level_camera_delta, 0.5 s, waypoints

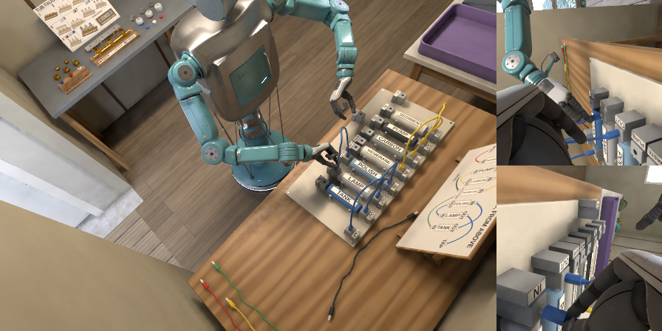R 141 1041 533, 65 63 -44, 56 -1 83, 0, tips 13 38 125, 16 56 126, 7 44 65. L 211 978 719, 43 63 -65, 83 1 56, 18, tips 15 -24 124, 15 -70 126, 6 -43 74. Base. Camera 1147, -18 87 47, 98 20 0

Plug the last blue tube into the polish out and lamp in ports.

R495522497500500502501t503513496i502486495m500500498 L501501499500500500499t500501500i500500500m500500500 B500500500
